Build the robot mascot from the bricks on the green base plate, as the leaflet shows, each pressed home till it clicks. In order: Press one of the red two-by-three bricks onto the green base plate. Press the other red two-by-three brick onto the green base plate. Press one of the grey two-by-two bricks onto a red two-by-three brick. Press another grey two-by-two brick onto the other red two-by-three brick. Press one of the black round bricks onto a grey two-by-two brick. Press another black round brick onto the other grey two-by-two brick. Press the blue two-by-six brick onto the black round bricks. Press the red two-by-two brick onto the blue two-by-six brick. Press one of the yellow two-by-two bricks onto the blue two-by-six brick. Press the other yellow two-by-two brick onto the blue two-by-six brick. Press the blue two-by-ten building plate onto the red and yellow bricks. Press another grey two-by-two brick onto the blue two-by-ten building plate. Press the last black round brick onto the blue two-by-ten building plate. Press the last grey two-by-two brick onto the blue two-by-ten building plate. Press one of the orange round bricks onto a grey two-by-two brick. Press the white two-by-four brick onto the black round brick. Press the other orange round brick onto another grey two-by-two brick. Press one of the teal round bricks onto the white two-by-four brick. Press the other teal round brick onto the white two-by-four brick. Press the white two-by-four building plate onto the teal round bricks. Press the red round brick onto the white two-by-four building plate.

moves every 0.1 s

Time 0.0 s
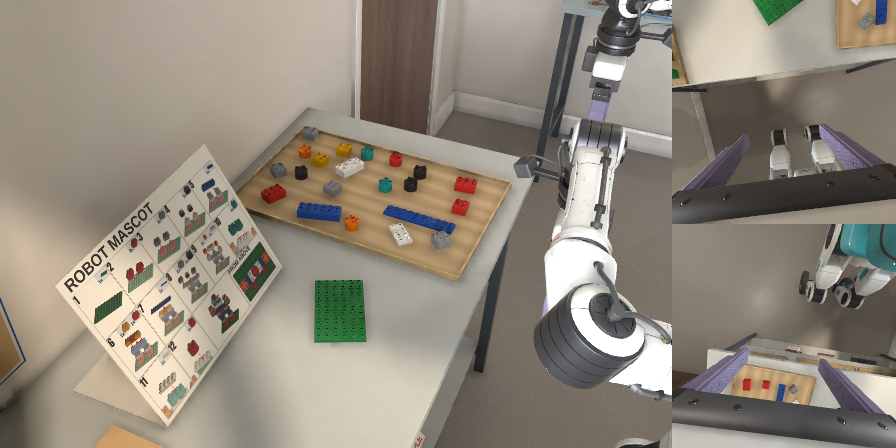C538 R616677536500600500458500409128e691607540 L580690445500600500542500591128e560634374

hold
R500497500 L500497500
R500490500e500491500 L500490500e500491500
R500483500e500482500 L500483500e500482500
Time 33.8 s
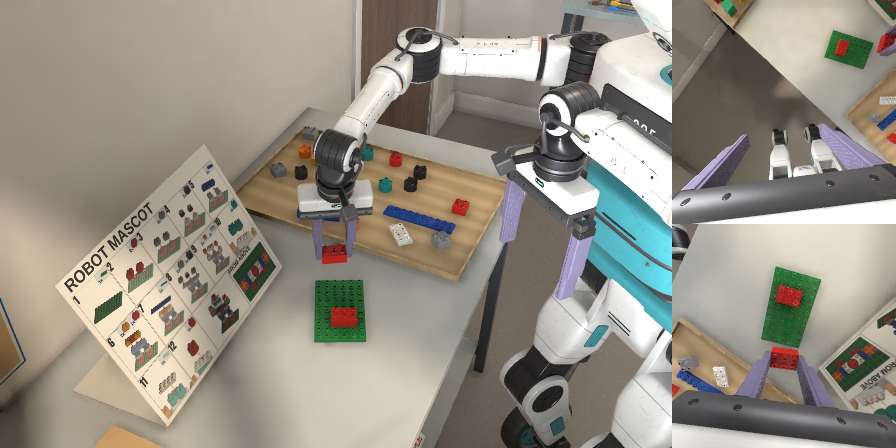C538 R497728511498598518400500491047e535649563 L571681452500600500459500591128e612625390

R513515473500507500500
R507518486499505500500
R502517495499503500500
R500512499
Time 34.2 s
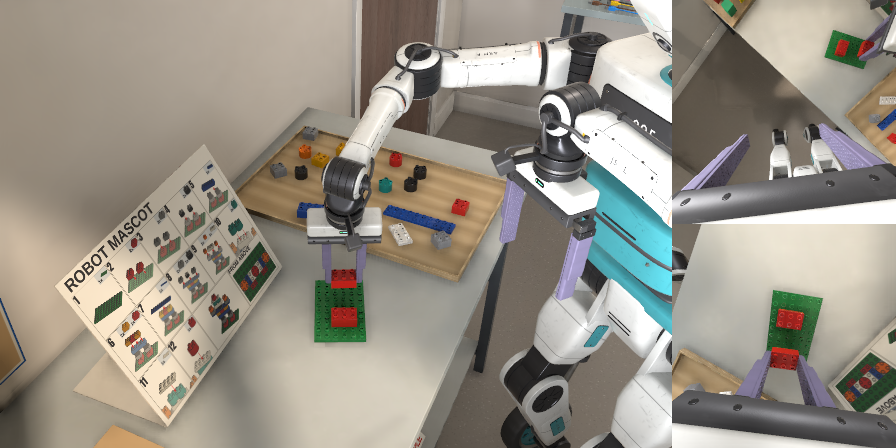C538 R500735503500598517400500499047e535653556 L571681452500600500459500591128e612625390

R500507500
R500503500
hold
hold
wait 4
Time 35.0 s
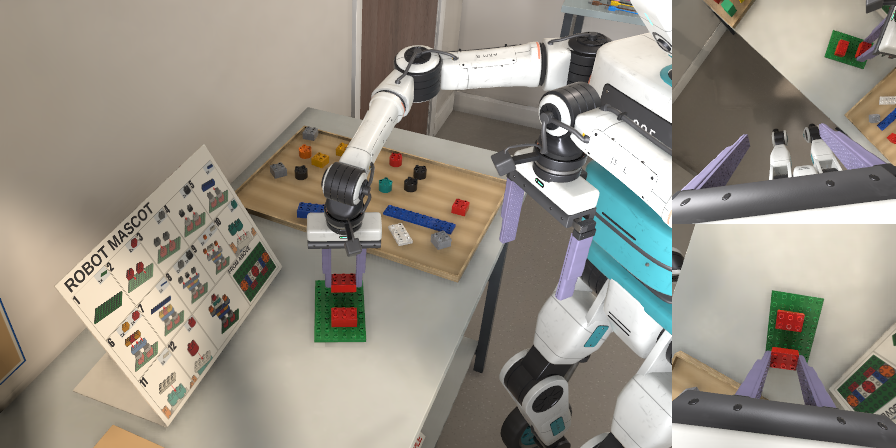C538 R500737503500598517400500499047e535654556 L571681452500600500459500591128e612625390

R500507500
R500514500500501500500
R500513500
R500509500
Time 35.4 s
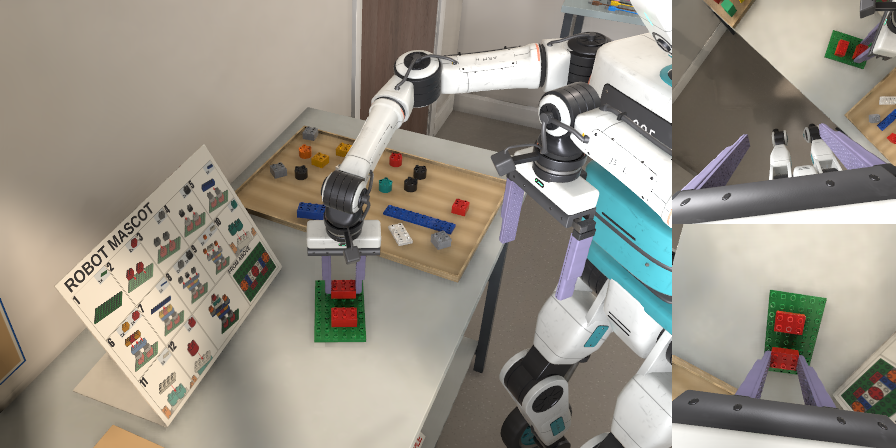C538 R500742503500598517400500500047e535656555 L571681452500600500459500591128e612625390

hold
hold
hold
R500502500
R500504500
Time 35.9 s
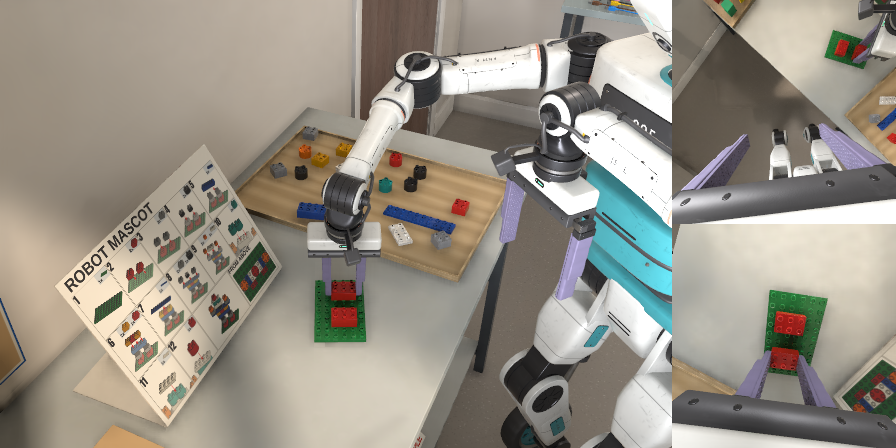C538 R500742503500599517400500500047e535657555 L571681452500600500459500591128e612625390

R500505500
R500506500
R500509500
R500511500
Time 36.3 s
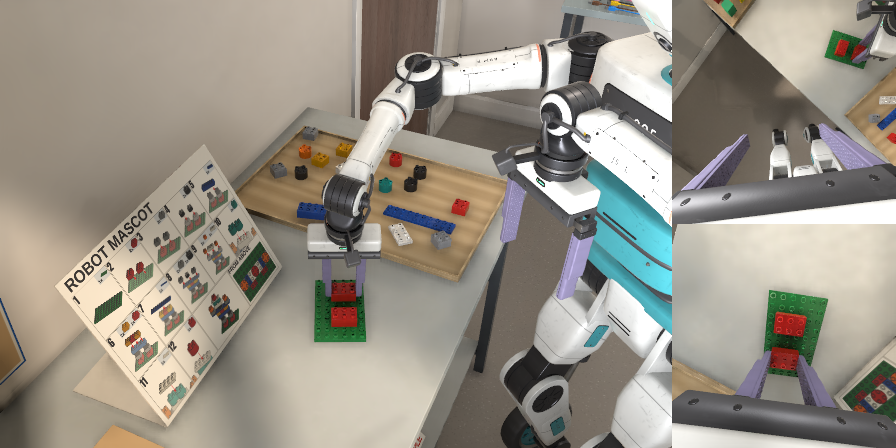C538 R500743503500598518400500500047e535657555 L572681452500600500459500591128e612625390

R500513500500500500500
R500515500
R500514500
hold
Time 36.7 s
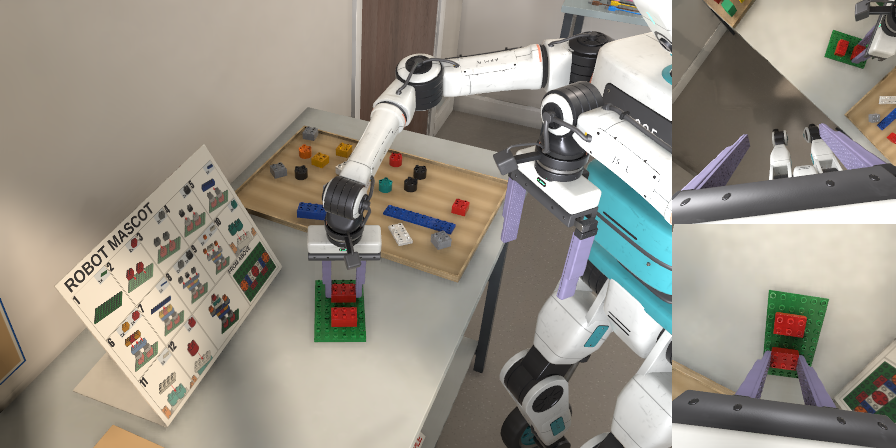C538 R500744503500598518400500500047e535658554 L572681453500600500459500591128e612625390

hold
R500508500
R500502500
R500500500
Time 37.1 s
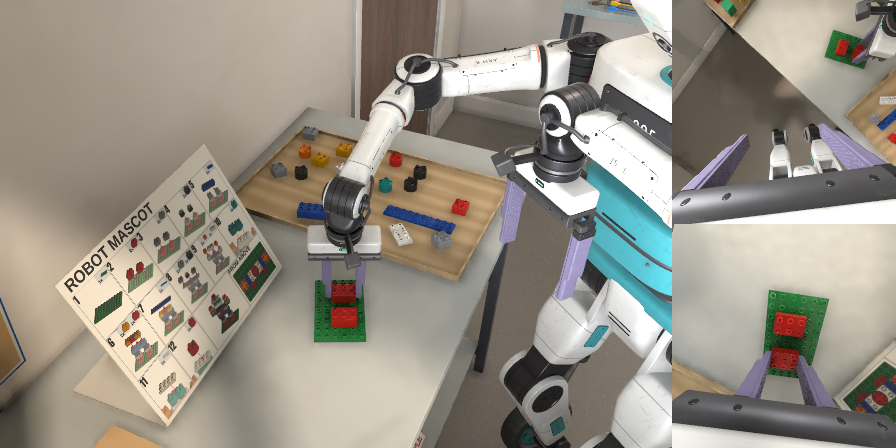C538 R500744503500598518400500500047e535658554 L571682452500600500459500591128e612625390

hold
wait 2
R500500500500500500510
hold
hold
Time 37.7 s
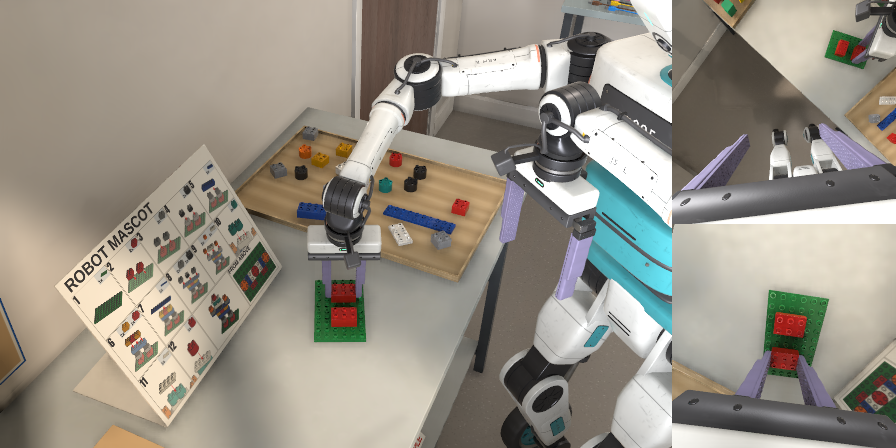C538 R500744503500598518400500500047e535658555 L571681452500600500459500591128e612625390

hold
hold
R500495500
R500489501
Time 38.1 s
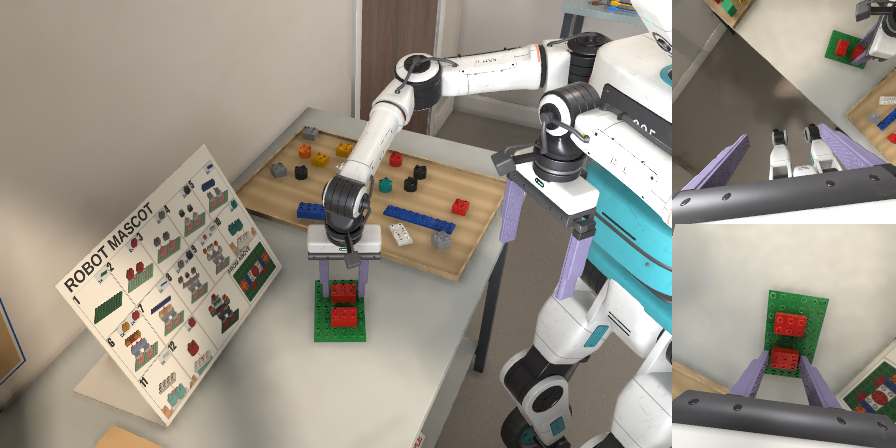C538 R500743503500598518400500500057e535657555 L571681452500600500459500591128e612625390

R500479503499502500500
R499472508499504500500
R498474523498508500500
R498480538497511500500
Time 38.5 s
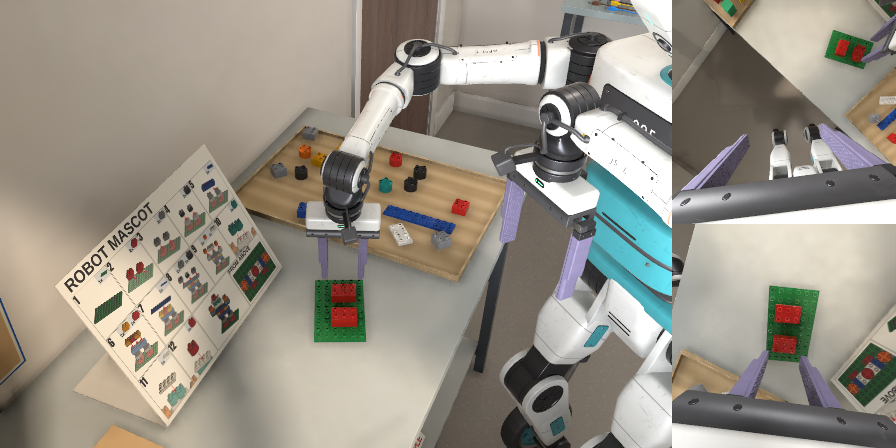C538 R500734506500599516400499504057e535652562 L571681452500600500459500591128e612625390

R498487548497512500500
R497491549498511500500
R497494549498511500500
R498496550498510500500e515494540
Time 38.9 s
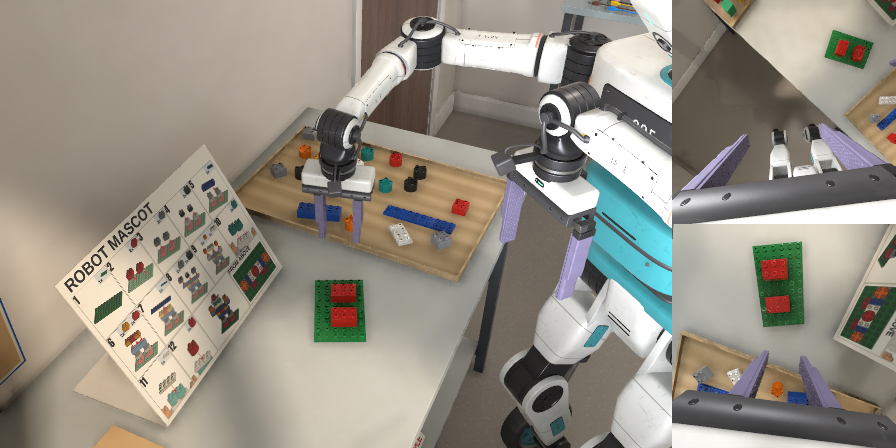C538 R498728529502599511403499524057e540650583 L571681452500600500459500591128e612625390

R498498550498510500500
R497498549498510500500
R497499550498510500500
R497500550498510501500
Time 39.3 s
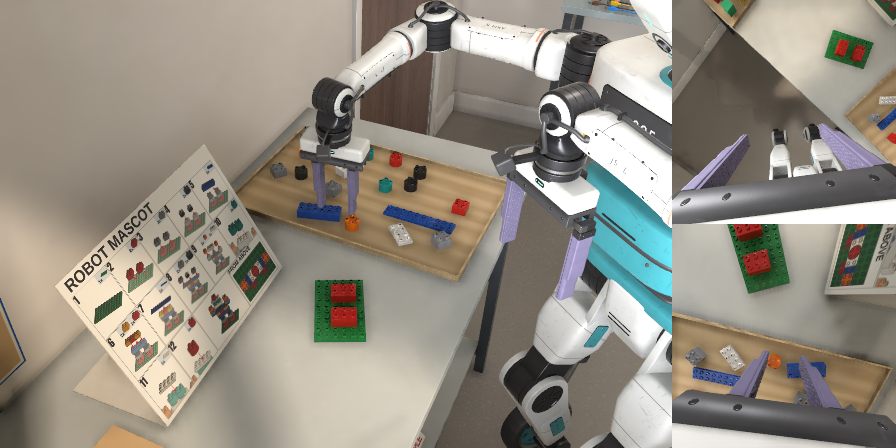C538 R497727552503600507408500539057e549649599 L571681452500600500459500591128e612625390

R497501550498510501500
R497502550499510501500
R497504549499511501500
R497505547498511501500
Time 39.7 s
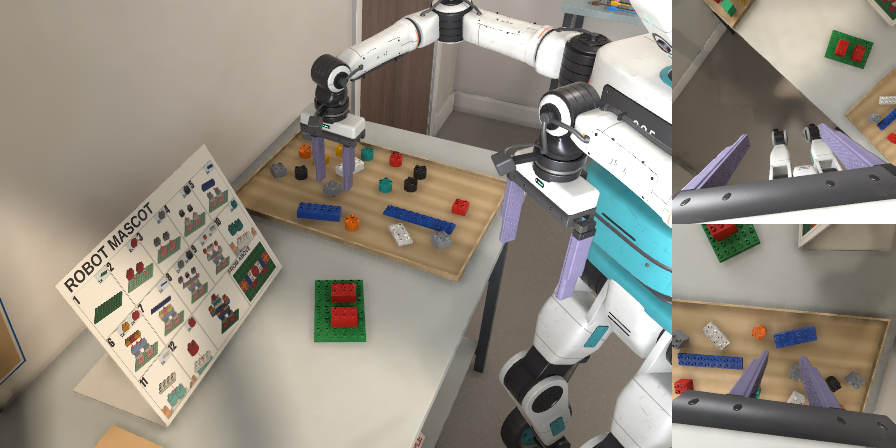C538 R496728574502600504415500553057e558650610 L571681452500600500459500591128e612625390

R498508541498510502500
R498512534499509502500
R499516522499507501500
R499518510499505501500
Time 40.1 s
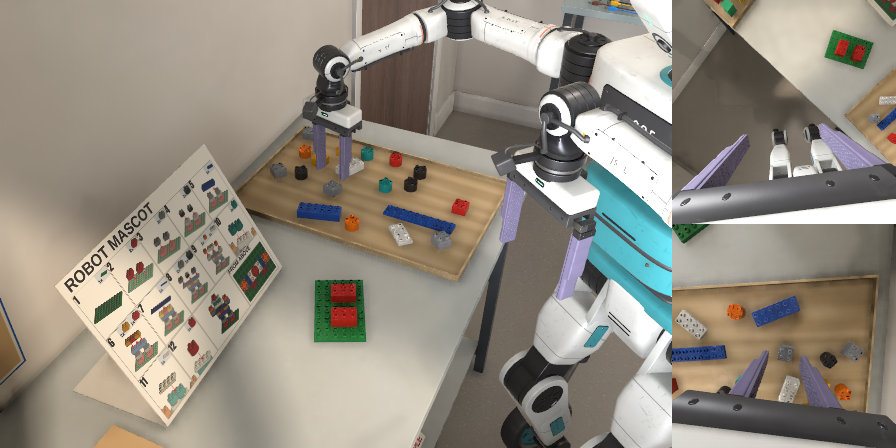C538 R495733589500600500423500564057e564651614 L571681452500600500459500591128e612625390

R500514503
R500509500
hold
R500501500
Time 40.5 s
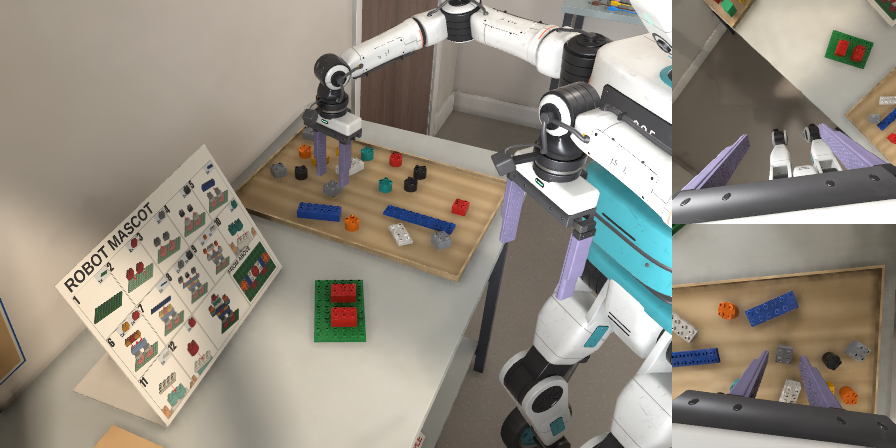C538 R495737589500600500425500566057e564652614 L571681452500600500459500591128e612625390

hold
hold
hold
R500506500
R500512500
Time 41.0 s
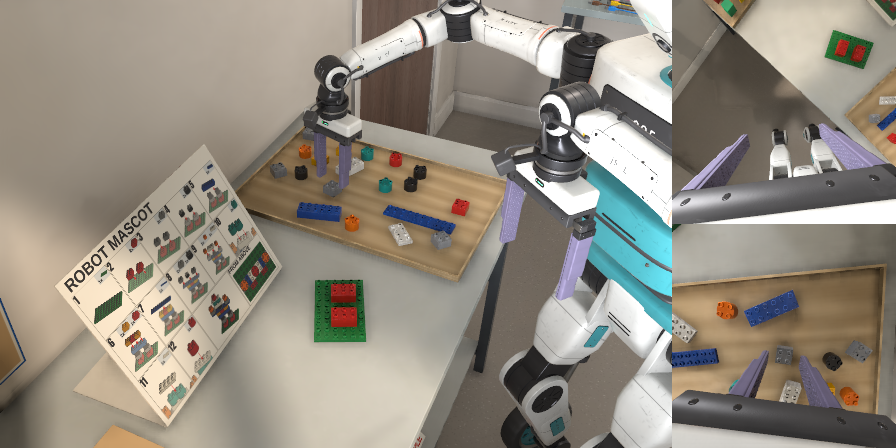C538 R495739589500600500425500566057e564652614 L571681452500600500459500591128e612625390

R500514500
R499514500
R500511500
R500507500
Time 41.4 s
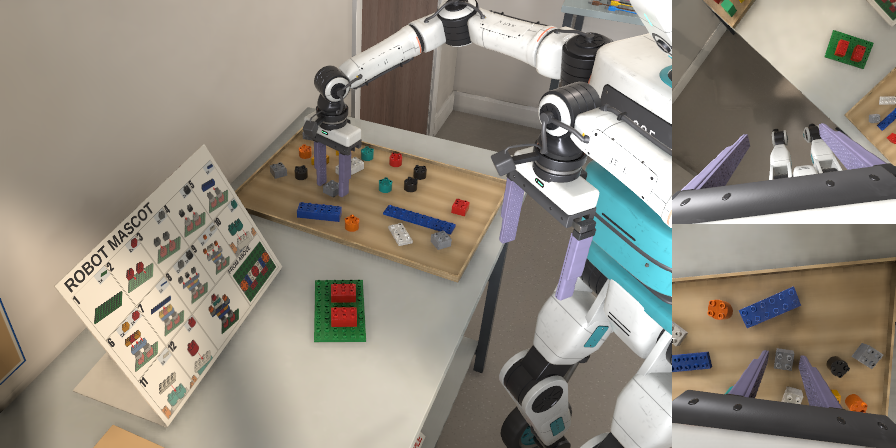C538 R495745589500600500425500566057e562653613 L571681452500600500459500591128e612625390

hold
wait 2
R500500500500500500460
R500500500500500500460
R500500500500500500460
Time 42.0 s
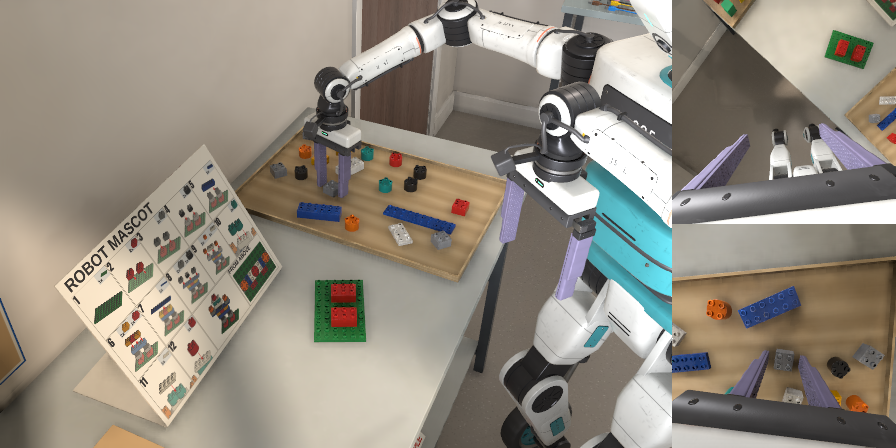C538 R495745589500600500425500566055e562653613 L571681452500600500459500591128e612625390

R500500500500500500460
R500500500500500500490
R500500500500500500490
R500497500500500500490
R500492500
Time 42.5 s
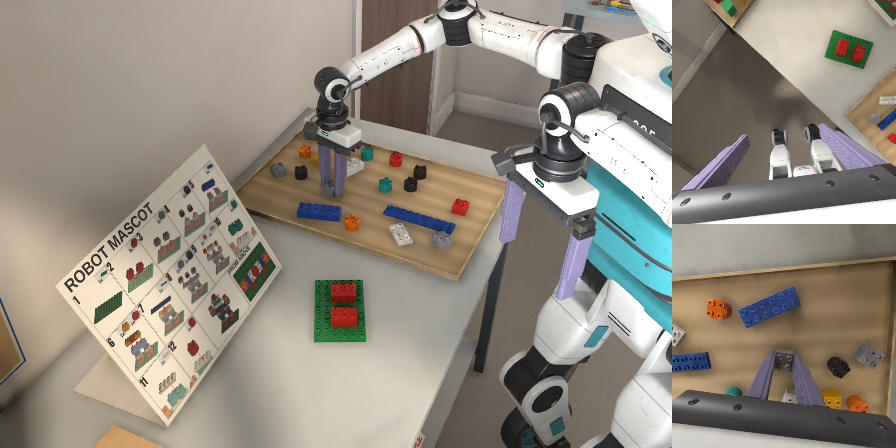C538 R495745589500600500425500566031e562653613 L571681452500600500459500591128e612625390

R500483498500499500500
R500473495500497500500
R501470484500495500500
R501475467500492499500e491493494
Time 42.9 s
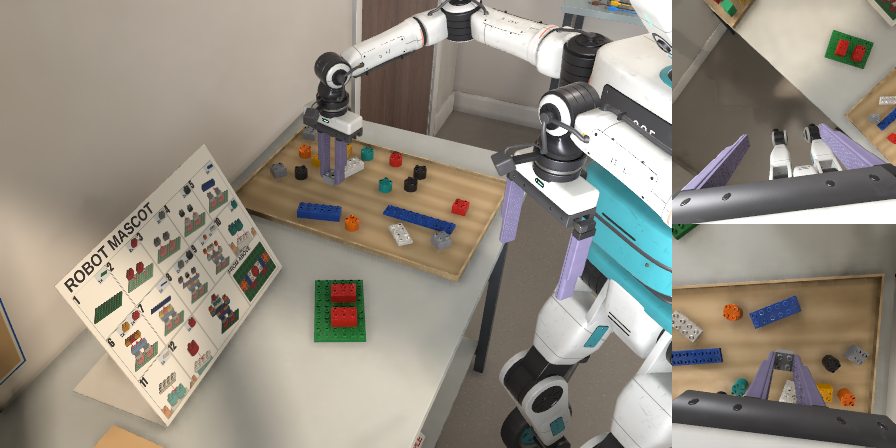C538 R495734586499600500422499563031e564651614 L571681452500600500459500591128e612625390

R501482454501489499500e484494487
R501488449501489500500e482496484
R502492448500490500500
R502493448499491500500
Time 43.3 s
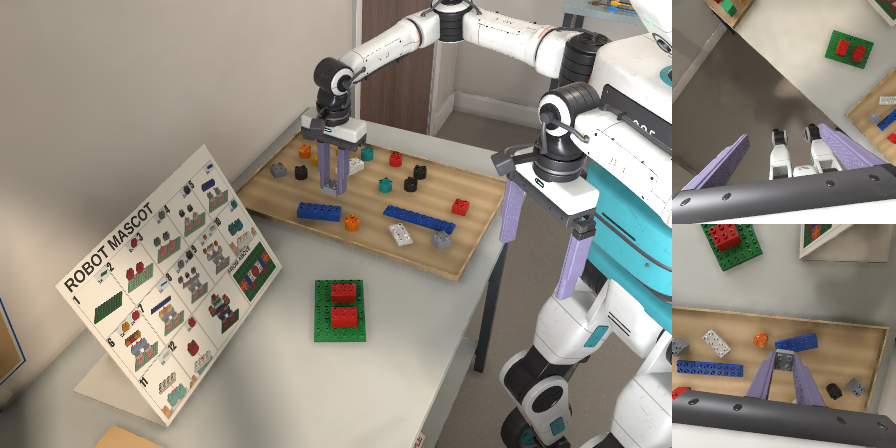C538 R496728564499600501413499549031e556649607 L571681452500600500459500591128e612625390

R502495447499491500500
R501497447500491500500
R502498448500491500500
R502498448499491500500
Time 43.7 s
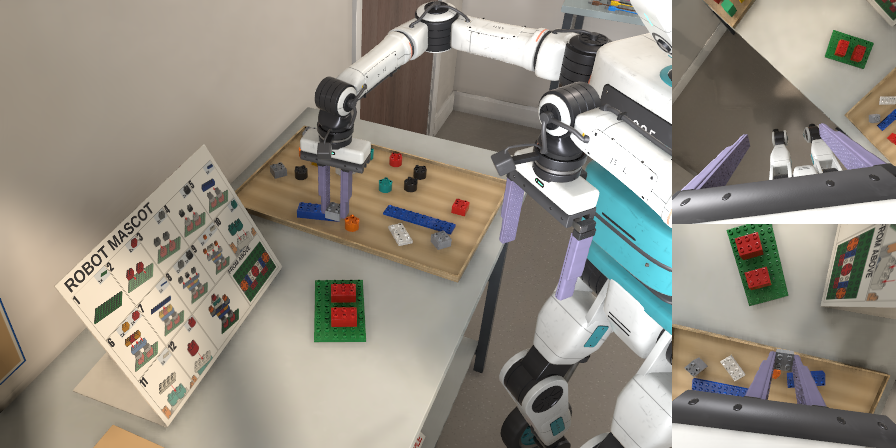C538 R497726541499600501407499536031e547649596 L571681452500600500459500591128e612625390

R501498448499492500500e480498466
R501499447499492500500e481497462
R501500447500491500500
R501501448500490500500
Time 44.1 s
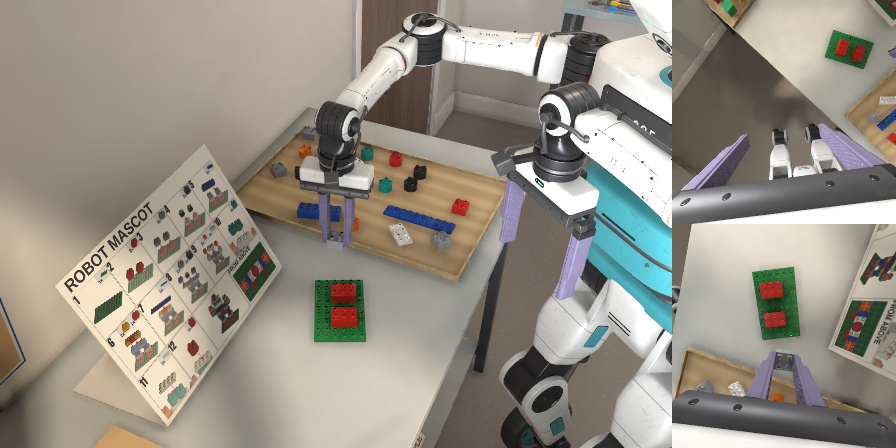C538 R497726518500600501403500524031e539649579 L571681452500600500459500591128e612625390

R502502448499490501500
R502504449499491501500
R501507453500491500500
R501509458500491500500
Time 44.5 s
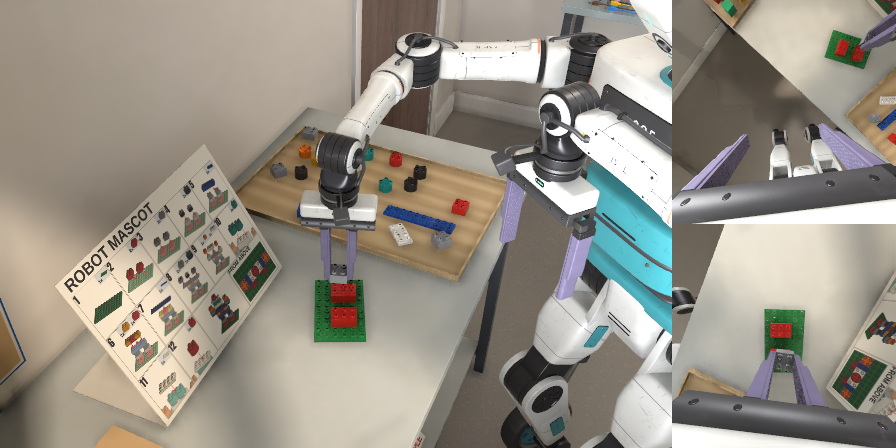C538 R498728495500600501400500509031e535651559 L571681452500600500459500591128e612625390

R500513469499492501500
R500518484499494501500
R500517494499496501500
R500512498
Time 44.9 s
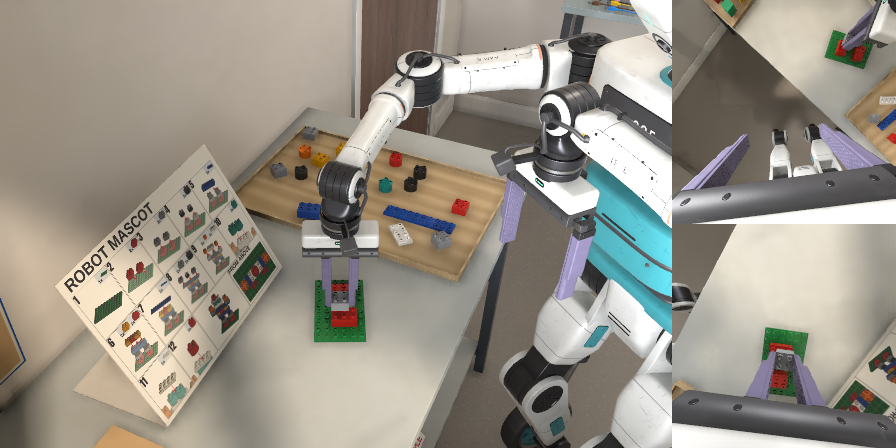C538 R498735486499600500400499500031e535655551 L571681452500600500459500591128e612625390

R500507500500500500500
hold
hold
hold
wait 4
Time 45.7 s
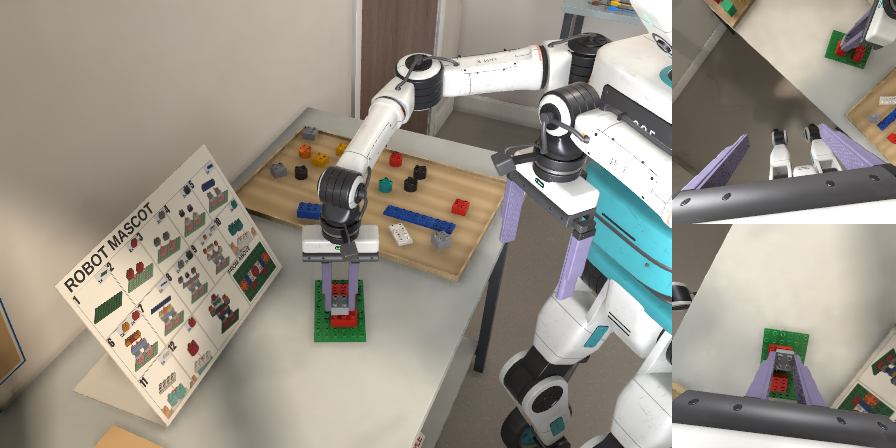C538 R498736486499600500400499500031e535655551 L571681452500600500459500591128e612625390

R500503501
R500506501
hold
hold
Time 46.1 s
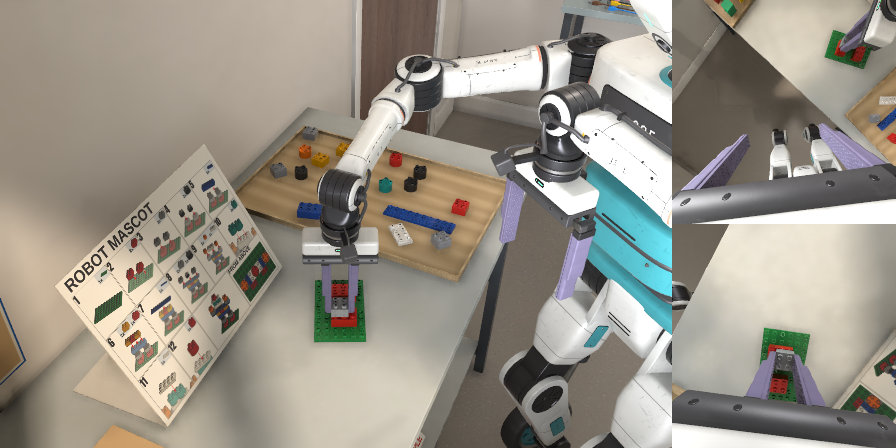C538 R498738487499600500400499500031e535656551 L571681452500600500459500591128e612625390

hold
R500502500
R500504500
R500505500
R500506500
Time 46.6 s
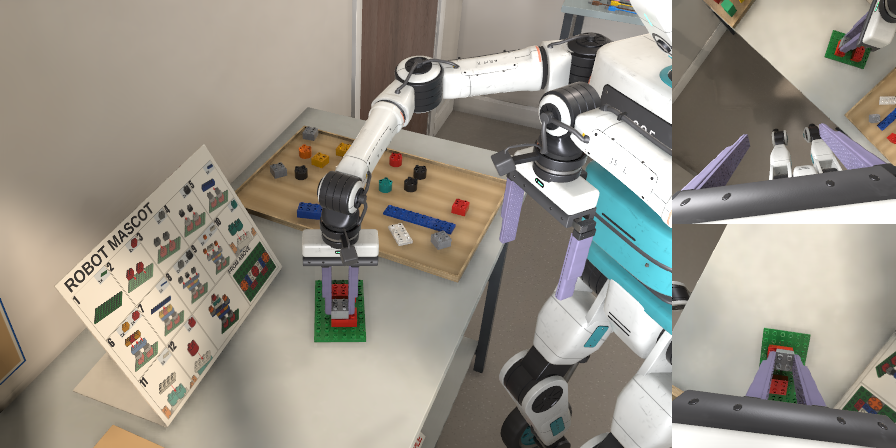C538 R498739487499600500400499500031e535657551 L571681452500600500459500591128e612625390

R500508500
R500510500
R500510500
R500509500
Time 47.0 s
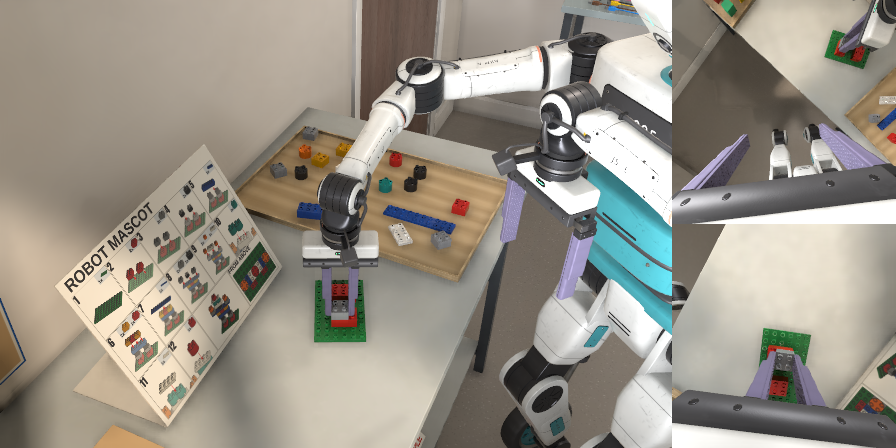C538 R498740487499600500400499500031e535657550 L572681452500600500459500591128e612625390

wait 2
R500505500
R500501500
R500500500
hold
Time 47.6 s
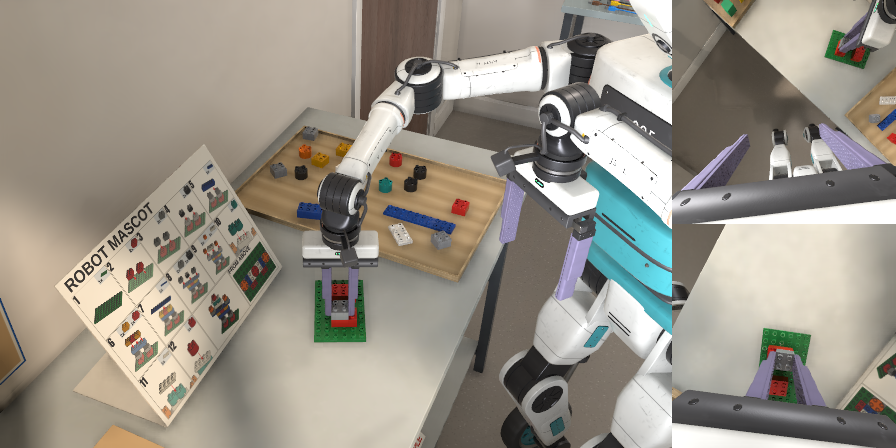C538 R498740487499600500400499500031e535657551 L571681452500600500459500591128e612625390

hold
R500500500500500500514
hold
hold
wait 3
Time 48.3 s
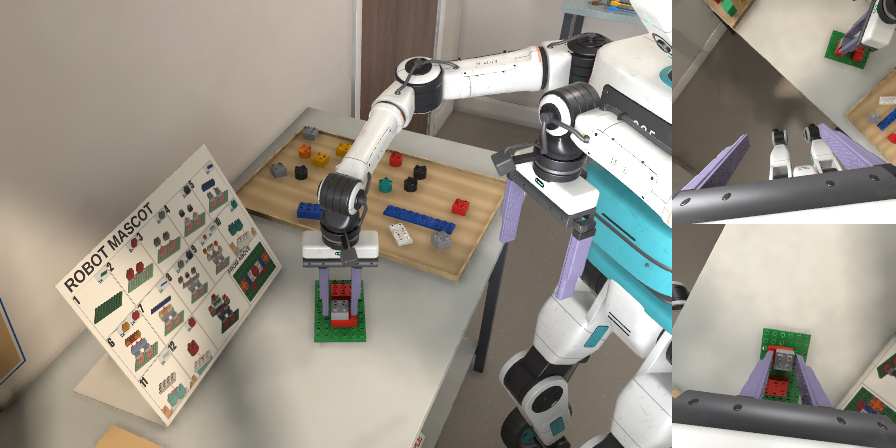C538 R498740487499600500400499500041e535657551 L571681452500600500459500591128e612625390

hold
hold
R500497500
R500492500
R499484502500502500500
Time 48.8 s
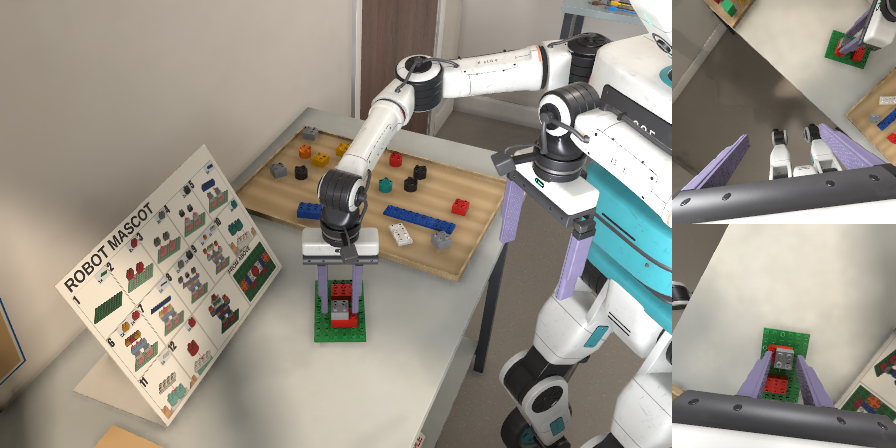C538 R498737487499600500400499500045e535656551 L571681452500600500459500591128e612625390

R498476507499505500500
R494476518497508500500
R490481534496512500500
R487488545496514500500
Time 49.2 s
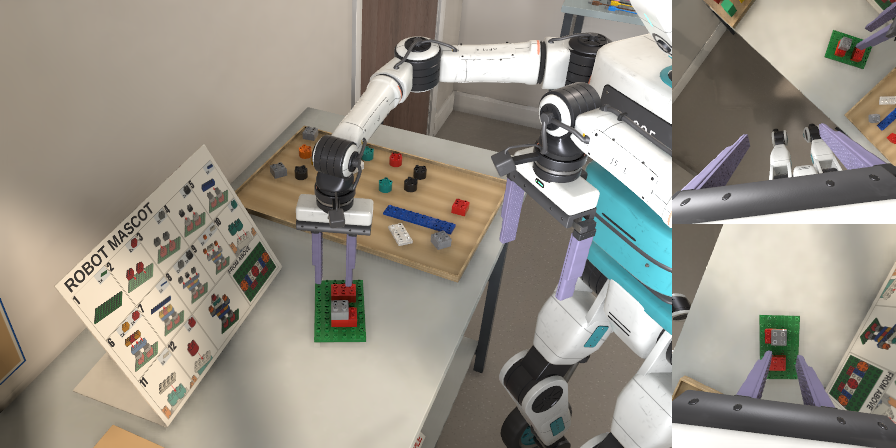C538 R495728498498600496401499515045e535652561 L571681452500600500459500591128e612625390

R486493548496514500500e508494545
R486495548497513500500
R486497549497512501500
R486498549497511501500
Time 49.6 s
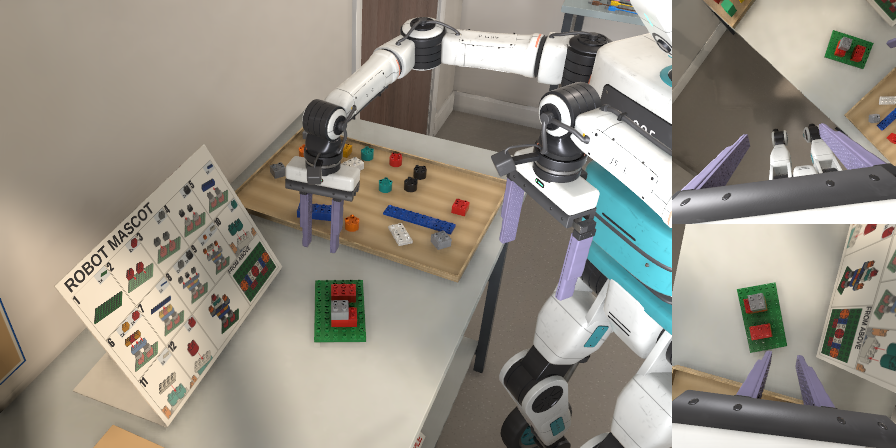C538 R488726519496599491406499534045e539650580 L571681452500600500459500591128e612625390

R485499550497511501500
R485499549497511501500
R486499549497511501500
R485499550498511501500
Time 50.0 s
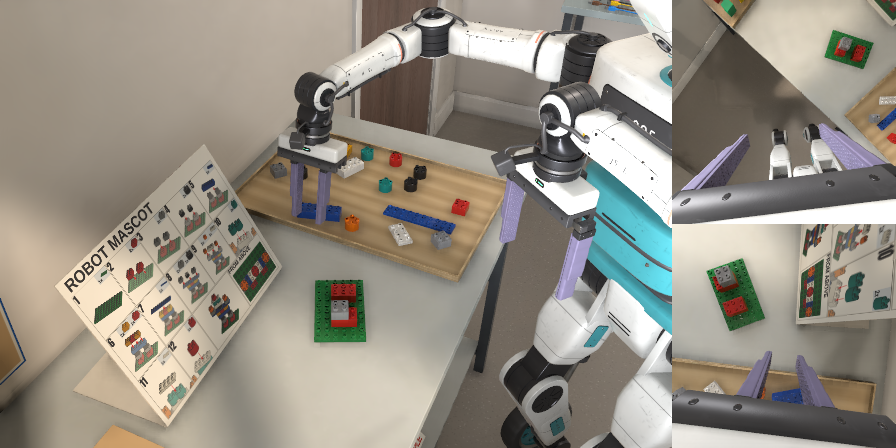C538 R482725541492599487413500550045e546651594 L571681452500600500459500591128e612625390

R485500550498511502500
R485501549498511502500
R485501550498511502500
R485501550497511502500
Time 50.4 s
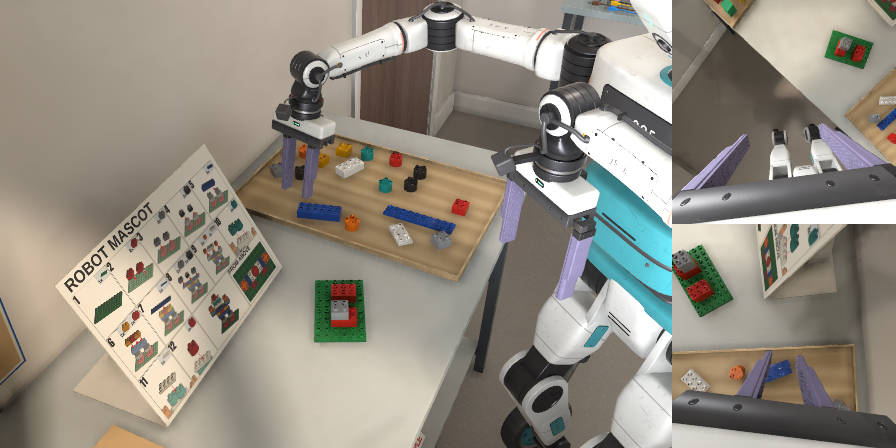C538 R475726564487598485423500564045e552652603 L571681452500600500459500591128e612625390

R485501550497512502500
R485502550498512503500
R485503550499512503500e507498507
R486504549498512503500
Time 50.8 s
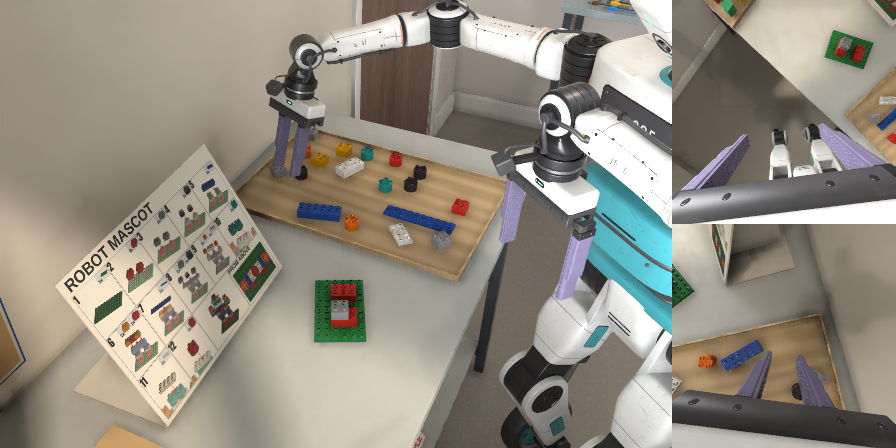C538 R469727586481597484436500577045e555652607 L571681452500600500459500591128e612625390

R485504548498513503500
R486507546498513503500
R488509540499512503500
R491513529499511503500
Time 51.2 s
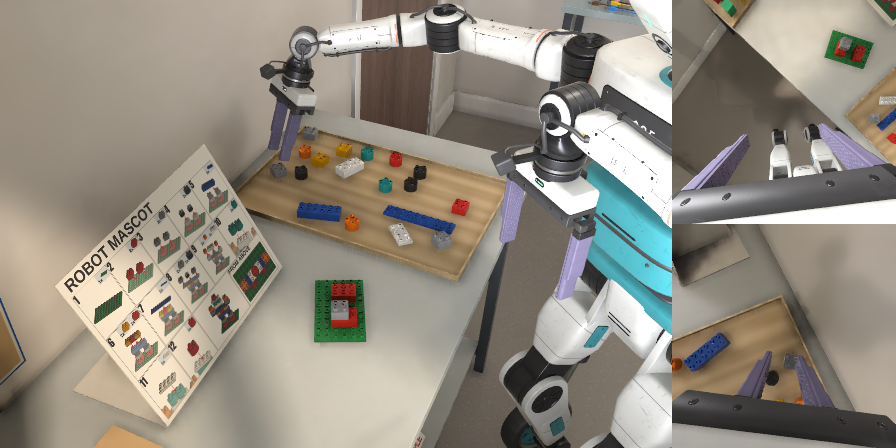C538 R464729603475596485450501586045e555654605 L571681452500600500459500591128e612625390

R494516517499508503500
R497516509500505502500
R499512503
R500507500
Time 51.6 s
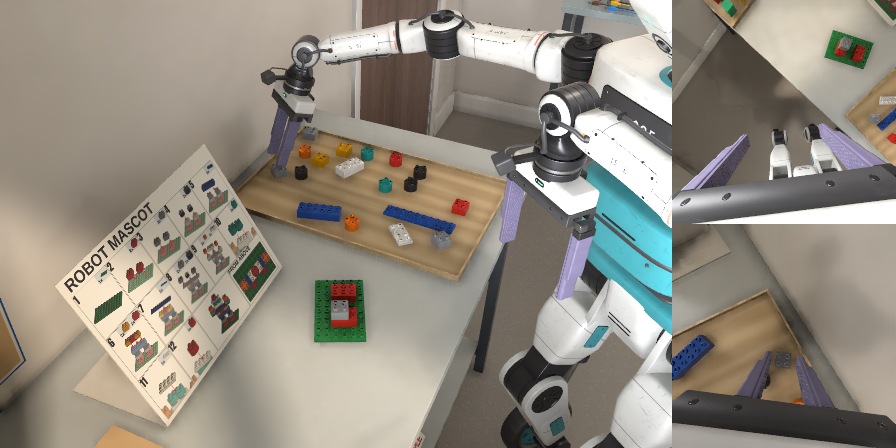C538 R462736608471595486457500590045e554657605 L571681452500600500459500591128e612625390

hold
hold
hold
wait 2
R500506500
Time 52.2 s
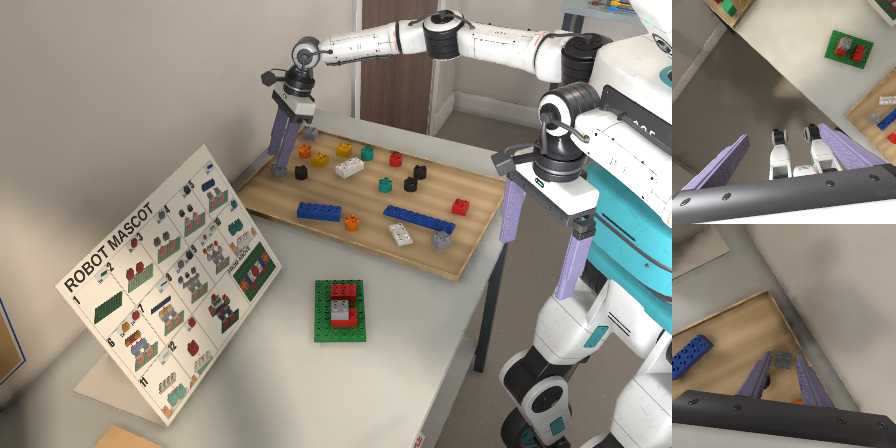C538 R462737608471595486457500590045e554657605 L571681452500600500459500591128e612625390

R500512500
R499514499
R499514500
R500511500
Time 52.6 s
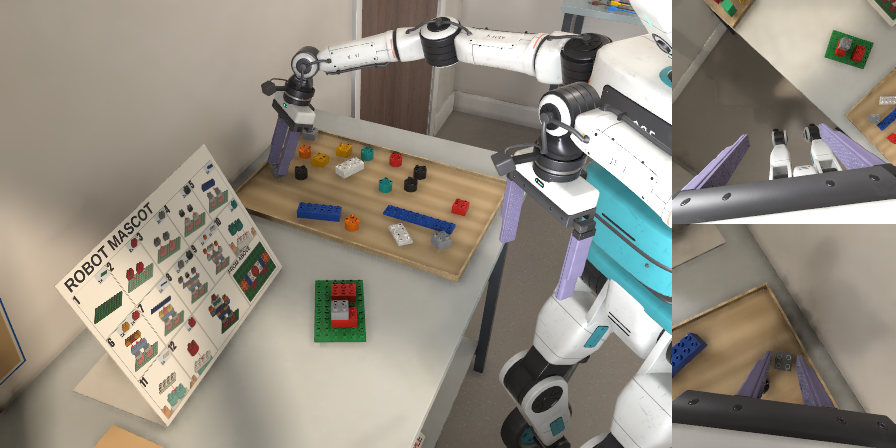C538 R462743608471595486457500590045e553660602 L571681452500600500459500591128e612625390

R500506500
R500502500
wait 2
R500500500500500500460
R500500500500500500460
R500500500500500500460
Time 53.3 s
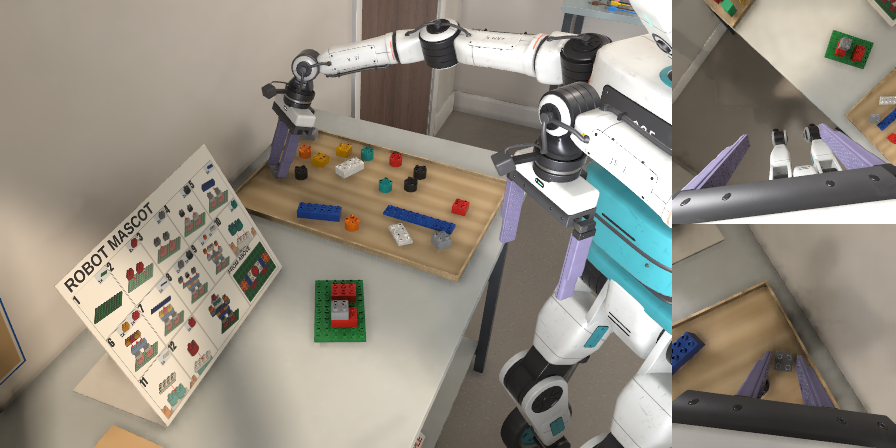C538 R462744608471595486457500590045e553661602 L571681452500600500459500591128e612625390

hold
hold
R500500500500500500469
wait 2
R500497500
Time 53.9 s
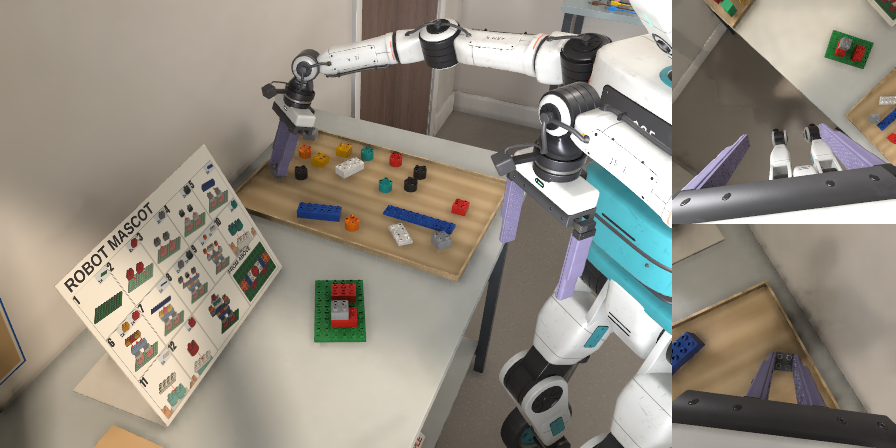C538 R462744608471595486457500590031e553661602 L571681452500600500459500591128e612625390

R500492500
R501484499500501500500
R502474497500502500500
R504469486500503500500
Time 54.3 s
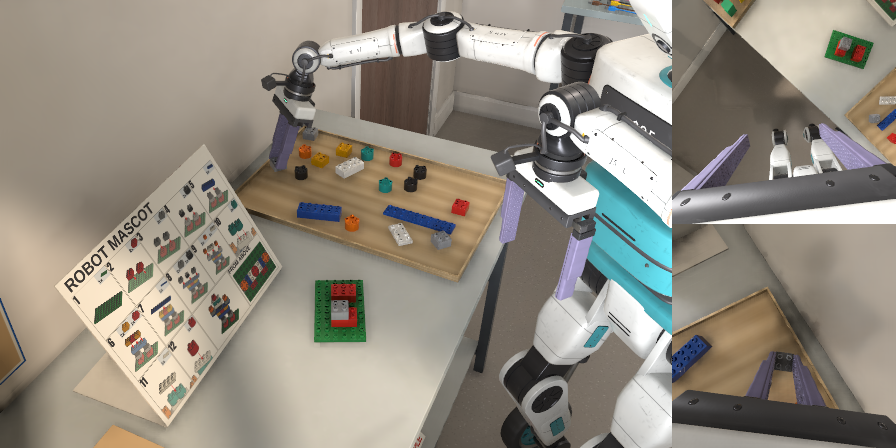C538 R462737607470595487458500591031e555657605 L571681452500600500459500591128e612625390

R510472471500504500500
R514478459500505500500
R515484454499506499500
R516489452499506499500
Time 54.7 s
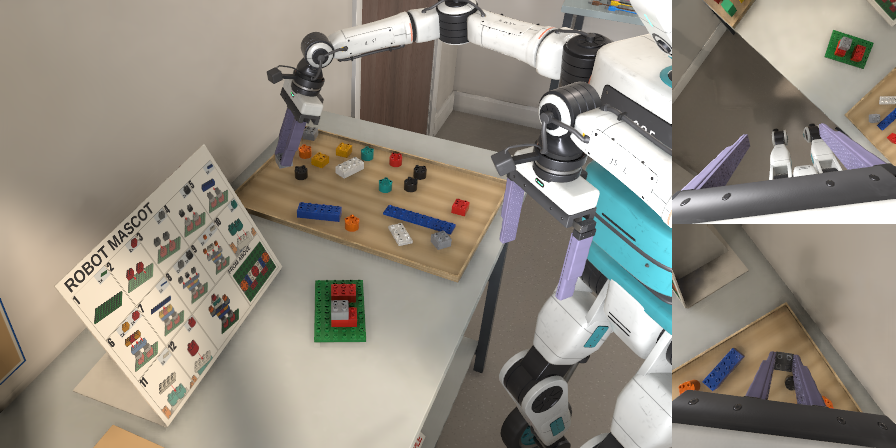C538 R467727591469595490466499594031e561652612 L571681452500600500459500591128e612625390

R516491451499505499500
R517493451500505499500e497494499
R516494451500505500500
R516496451499505500500
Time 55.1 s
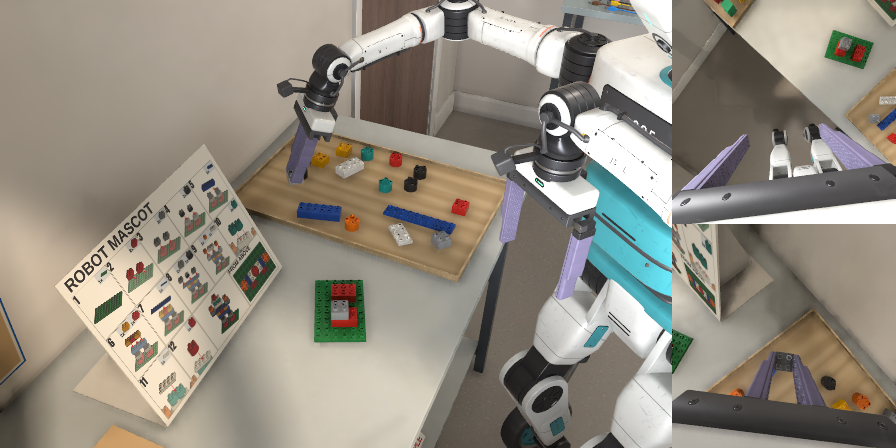C538 R475723570468594492473499596031e561650612 L571681452500600500459500591128e612625390

R517497451499505499500
R517497451500504499500
R516498451500505500500
R516499451500505500500
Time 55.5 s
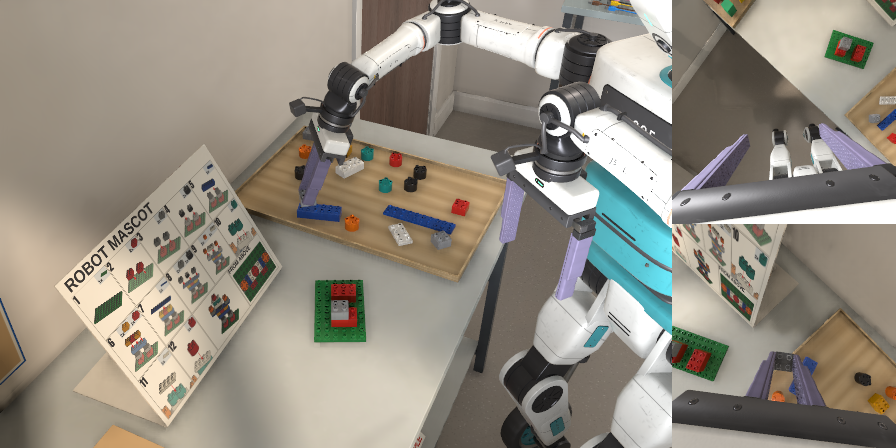C538 R481722551468595494479499598031e555650606 L571681452500600500459500591128e612625390

R516499451500505499500
R516500451499505499500e480497474
R516501451499505500500
R516502452500505500500
